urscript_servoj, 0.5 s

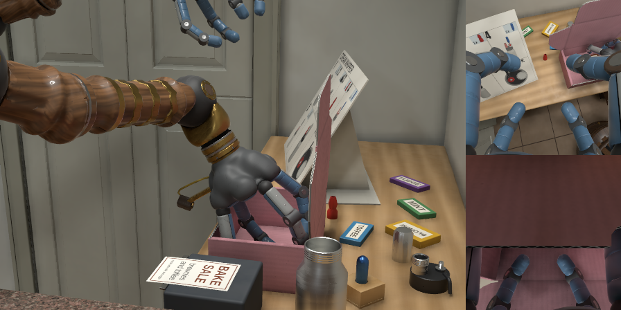R joints 23 33 -81 73 0 -72 35, 749 -63 41, 51 -21 -84, 81 43 39, 73, tips 0 -48 178, 50 1 179, 0 44 177, -44 0 177. L joints 70 31 -70 117 48 -80 120, 723 256 370, 58 -40 -71, 0 -87 50, 90, tips 0 55 179, 55 0 178, 0 -54 178, -54 0 178. Torso joints 575. Base. Camera 512 -979 494, 16 94 -30, 99 -16 0
servoj([0.3947, 0.5781, -1.4077, 1.2678, -0.0054, -1.2611, 0.6154]) # right
rq_move(160) # right
set_thumb([0.000, -0.048, 0.178]) # right
set_index([0.050, 0.001, 0.179]) # right
set_middle([0.000, 0.044, 0.177]) # right
set_ring([-0.044, 0.000, 0.177]) # right
servoj([1.2184, 0.5459, -1.2156, 2.0343, 0.8295, -1.3894, 2.0978]) # left
rq_move(138) # left
set_thumb([0.000, 0.055, 0.179]) # left
set_index([0.055, 0.000, 0.178]) # left
set_middle([0.000, -0.054, 0.178]) # left
set_ring([-0.054, 0.000, 0.178]) # left
set_torso([0.575])
set_base([0.000, 0.000, 0.0000])

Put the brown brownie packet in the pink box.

servoj([0.3959, 0.5785, -1.4073, 1.2669, -0.0046, -1.2597, 0.6140]) # right
rq_move(157) # right
set_thumb([0.000, -0.049, 0.178]) # right
set_index([0.052, 0.001, 0.179]) # right
set_middle([0.000, 0.046, 0.177]) # right
set_ring([-0.046, 0.000, 0.177]) # right
set_middle([0.000, -0.055, 0.178]) # left
set_ring([-0.055, 0.000, 0.178]) # left
